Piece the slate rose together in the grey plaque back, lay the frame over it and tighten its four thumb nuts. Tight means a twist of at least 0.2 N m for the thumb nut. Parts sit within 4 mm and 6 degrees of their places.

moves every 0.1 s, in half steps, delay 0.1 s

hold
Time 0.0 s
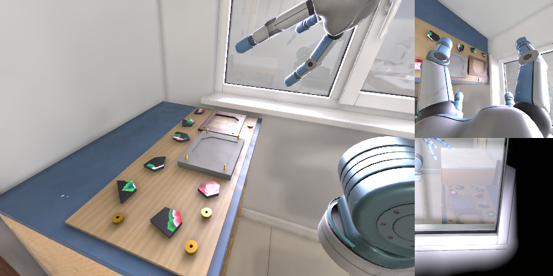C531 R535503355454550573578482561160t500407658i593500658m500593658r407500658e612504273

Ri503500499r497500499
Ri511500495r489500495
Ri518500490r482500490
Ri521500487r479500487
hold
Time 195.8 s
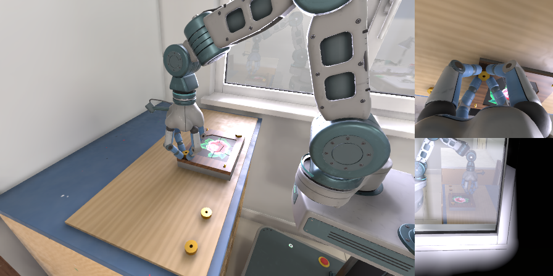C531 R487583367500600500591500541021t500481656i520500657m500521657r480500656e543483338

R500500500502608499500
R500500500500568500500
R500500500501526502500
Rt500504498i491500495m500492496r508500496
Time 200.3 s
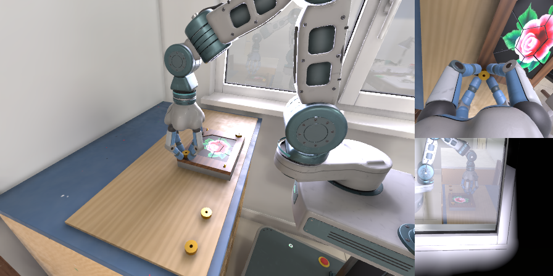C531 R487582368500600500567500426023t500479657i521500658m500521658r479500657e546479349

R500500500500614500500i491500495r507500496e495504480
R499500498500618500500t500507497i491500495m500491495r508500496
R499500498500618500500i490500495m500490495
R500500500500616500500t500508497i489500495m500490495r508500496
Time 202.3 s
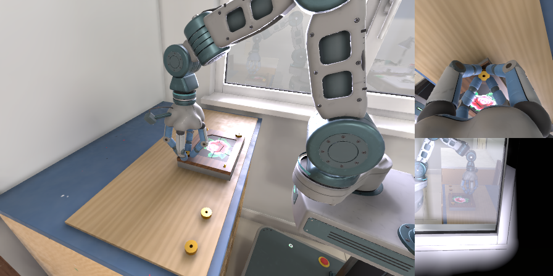C531 R487583367501600500538500593020t500481657i519500657m500520657r480500656e543483339

R500500500500618500500
R500500500502618499500
R500500500502618499500
R500500500501610502500
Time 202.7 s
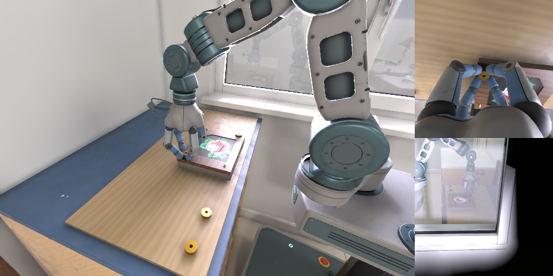C531 R487583368501600500595499532020t500481657i519500657m500520657r480500656e543483338

R500498500501570502500
R500498500500526500500
hold
Rt500505498i493500497m500493497r504500499
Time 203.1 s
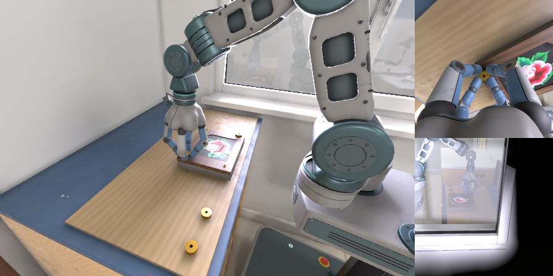C531 R487583368500600500599500490020t500481657i519500657m500520657r480500656e543483338

Rt500503499i495500498m500495498r503500499
R500498500500498500500t500501499i498500499m500498499r501500499
R500498500500490500500t500499500i501500500m500501500r499500500
R500498500500450500500t500497500i503500500m500503500r497500500e500504496
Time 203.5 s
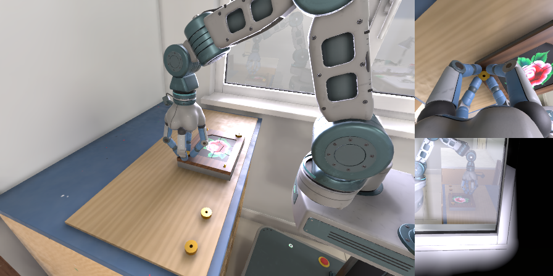C531 R487583368500600500600500493022t500480657i521500657m500521657r479500656e543483338

R500498500500408500500t500497500i503500500m500503500r497500500
R502498499500386500500
R501500502500382500500t500497500r500500499
R501500502500382500500i501500500r500500501
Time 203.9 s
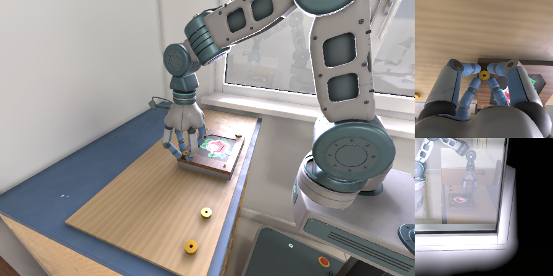C531 R487582367500600500584500555028t500477657i523500657m500524657r476500656e543483338

R500500500500382500500i502500500m500501500r499500501
R500500500500382500500r498500501
R500500500500382500500
R502500499499382498500
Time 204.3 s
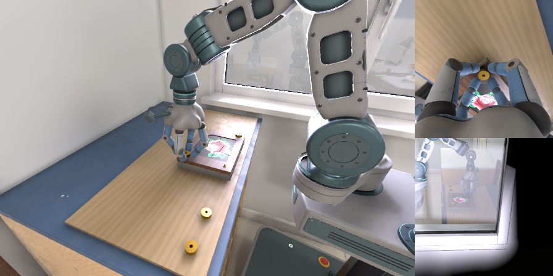C531 R487582367500600500502500600031t500475657i525500657m500525657r475500657e544482339

R500500500499382498500
R500500500500382500500e499500503
R500500500500382500500
R500500500500382500500
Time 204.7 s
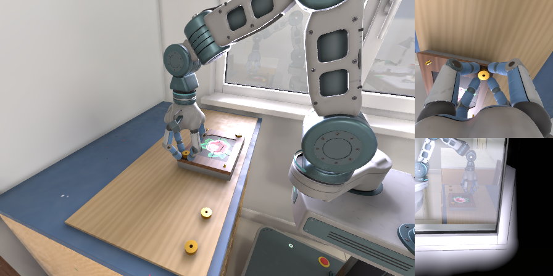C531 R487582367500600500433500574031t500475657i525500657m500525657r475500657e544481340

R499500503500382500500
R501500502499384498500
R502500499499384498500
R500500500500382500500
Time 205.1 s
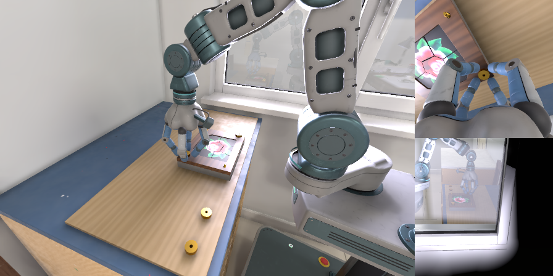C531 R488582367501600500401501486031t500475657i525500657m500525657r475500657e544481342

R500500500500382500500e502498504
R500500500500382500500
R500500500500382500500
R501500502500382500500
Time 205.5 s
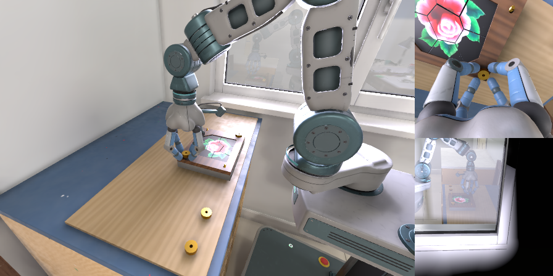C531 R487582367500600500438500422031t500475657i525500657m500525657r475500657e544480343

R500498500500382500500
R499500498500382500500
R500500500500382500500e501498508
R501500502500384500500
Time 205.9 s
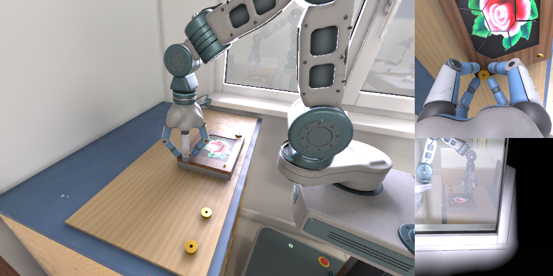C531 R487582368500600500519500402031t500475657i525500657m500525657r475500657e545479346

R500500500500392500500
R501500502500430500500
hold
R499498498500496500500
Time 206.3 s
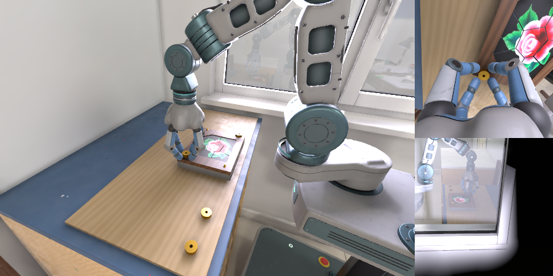C531 R488582368500600500574500432031t500475657i525500657m500525657r475500657e546479349

hold
R500500500t500504500i496500500m500496500r504500500
R500500500500502500500
R500500500500504500500t500504500i496500500m500496500r504500500
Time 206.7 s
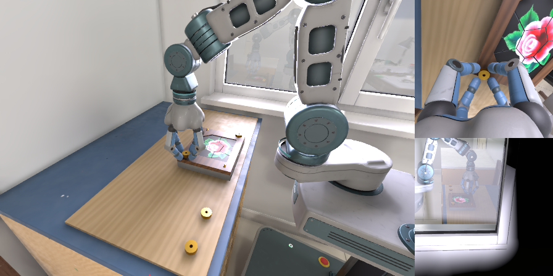C531 R487582367500600500574500432026t500478657i523500657m500522657r477500657e546479349

R500502500500504500500m500498500r502500500
R500502500500512500500t500502499i496500498m500496498r504500498
R500500500500550500500t500503498i494500497m500494497r505500497
R500500500500592500500m500495498r504500498
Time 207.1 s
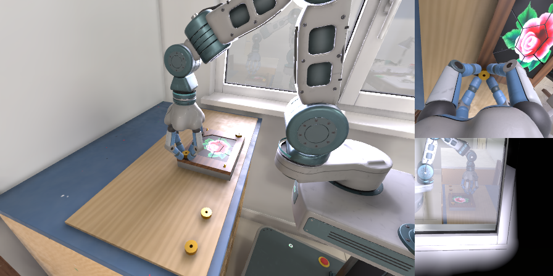C531 R487583367500600500567500426022t500479657i521500657m500521657r480500657e545479349

R500500500500614500500t500503498m500494497r505500498
R500500500500618500500t500504498i493500497m500493497r506500498
R500500500500618500500t500505498i492500496m500492496r507500497
R500500500500618500500i491500496m500491496r508500496e495504480
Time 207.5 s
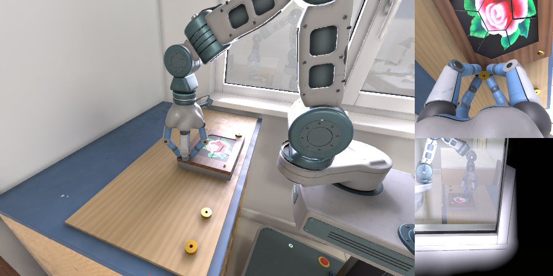C531 R487583368500600500482500402021t500480656i521500656m500520656r480500656e545480346

R500500500500618500500t500506498i490500496m500490496r509500496
R500500500502618499500
R500500500500618500500m500491496
R500500500500618500500
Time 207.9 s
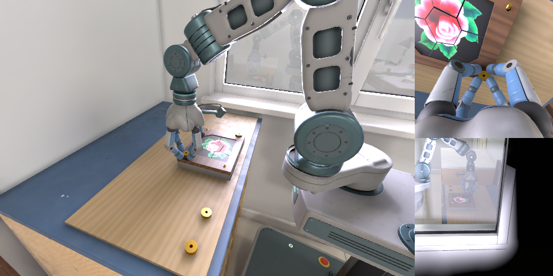C531 R487583368500600500413500450021t500480657i520500657m500520656r481500656e544480343

R500500500500618500500
R500500500500618500500
R500500500500618500500
R500500500500618500500
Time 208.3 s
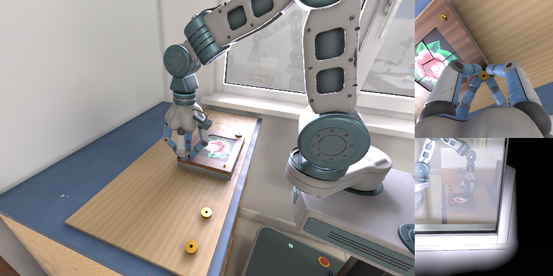C531 R488583368500600500406500534021t500480657i520500657m500520656r480500656e543481341

R500500500500616500500
R500500500500616500500
R500500500500618500500
R500500500501618502500
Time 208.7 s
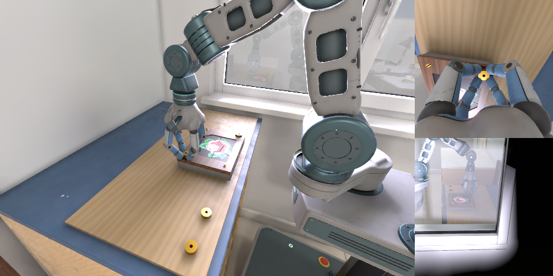C531 R488583368501600500464501593021t500480657i520500657m500520656r480500656e543482340

R500500500501618502500e500508487
R500500500500618500500
R500500500500618500500
R498500501500618500500
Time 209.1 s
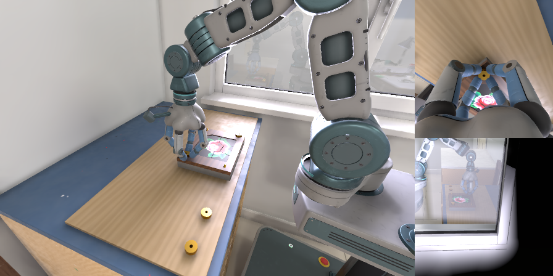C531 R488583368500600500548500588020t500480657i520500657m500520656r480500656e543483338

R500500500502618499500
R500500500502618499500
R500500500500618500500
R500500500501610502500
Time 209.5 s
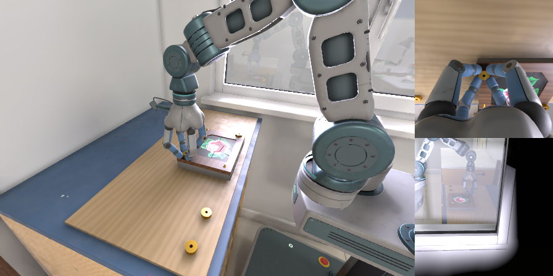C531 R488583367501600500598499521021t500480657i520500657m500520656r480500656e543483338

R500500500500570500500
R500500500500526500500
R500500500500504500500
Rt500503498i494499497m500494497r505499498
